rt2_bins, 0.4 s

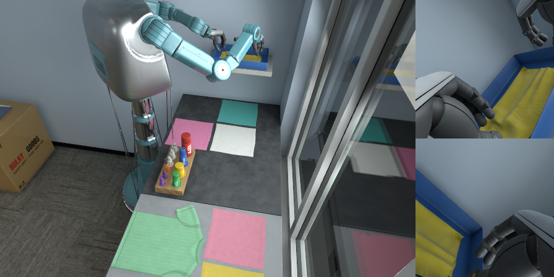R 621 -250 460, 27 -1 -96, 86 45 24, 19, tips 15 30 125, 21 63 125, 4 64 126. L 485 -92 459, 29 -9 -95, -94 -21 -27, 19, tips 15 -30 125, 21 -63 125, 4 -63 125. Base. Camera -526 -1270 1193, 46 58 -68, 80 -61 2

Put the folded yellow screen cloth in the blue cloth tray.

0 139 139 122 129 131 126 204 128 128 128 128 128 128 128 128 128 141 134 121 130 134 126 206 128 128 128 128 128 128 128 128 128 128 128 128
